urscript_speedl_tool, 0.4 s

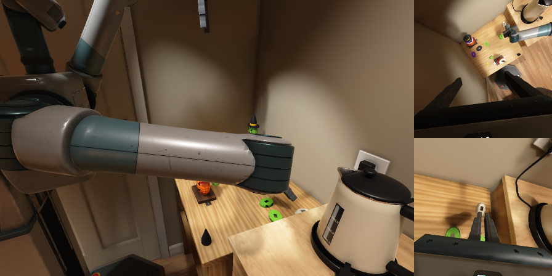R 312 493 584, 62 77 -12, 16 -28 -95, 9. L -3 -136 913, 7 100 -1, -9 0 -100, 128. Base. Camera 577, -1 38 93, 100 3 0

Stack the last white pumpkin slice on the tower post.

speedl(in_tool([0.017, 0.006, 0.053, -0.03, 0.01, 0.04]), a=5) # right
rq_move(236) # right
speedl(in_tool([0.000, 0.000, 0.000, 0.00, 0.00, 0.00]), a=5) # left
rq_move(0) # left
set_base([0.000, 0.000, 0.000])
